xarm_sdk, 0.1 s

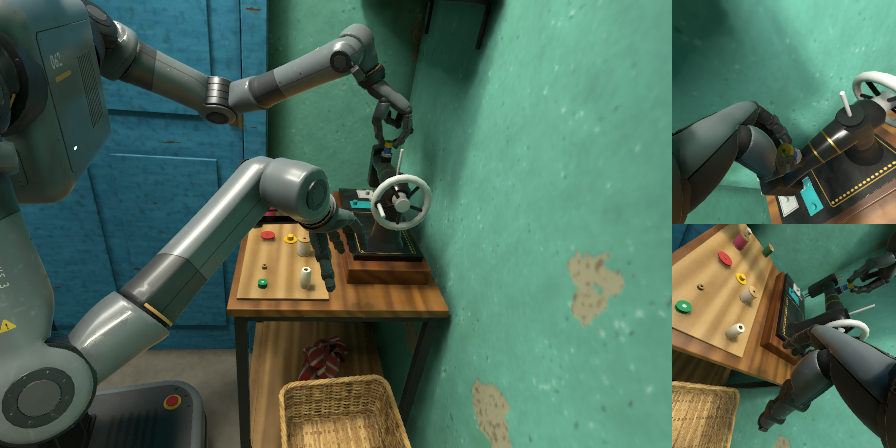R 519 -125 135, 31 -16 -94, 49 87 1, 96, tips 17 -13 122, 29 106 123, 6 107 125, -18 107 121. L 701 150 273, 0 0 -100, -97 22 1, 16, tips 18 -31 123, 25 -63 124, 6 -64 123, -13 -40 60. Base. Camera 332 -662 548, 26 82 -50, 96 -25 10
right.set_servo_cartesian([519.1, -124.9, 134.7, 179.4, 20.2, 150.3])
right.set_gripper_position(850)
right.move_thumb(16.9, -12.7, 121.9)
right.move_index(29.1, 106.0, 123.5)
right.move_middle(5.6, 107.0, 124.6)
right.move_ring(-18.0, 106.8, 121.1)
left.set_servo_cartesian([700.6, 150.4, 273.5, 179.7, 0.2, -103.0])
left.set_gripper_position(146)
left.move_thumb(18.1, -30.5, 122.7)
left.move_index(25.0, -63.1, 123.6)
left.move_middle(5.6, -64.0, 123.4)
left.move_ring(-13.3, -40.4, 60.1)
base.move(0.0, 0.0, 0.0)

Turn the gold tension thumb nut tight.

right.set_servo_cartesian([519.5, -124.5, 134.6, 179.5, 20.2, 150.3])
right.move_thumb(16.8, -12.7, 121.9)
right.move_index(29.1, 105.9, 123.5)
left.set_servo_cartesian([700.9, 151.4, 272.4, 179.5, -0.3, -130.4])
left.set_gripper_position(13)
left.move_thumb(17.9, -42.6, 119.3)
left.move_index(25.0, -58.1, 122.3)
left.move_middle(5.6, -57.3, 121.5)
left.move_ring(-13.3, -41.0, 58.0)
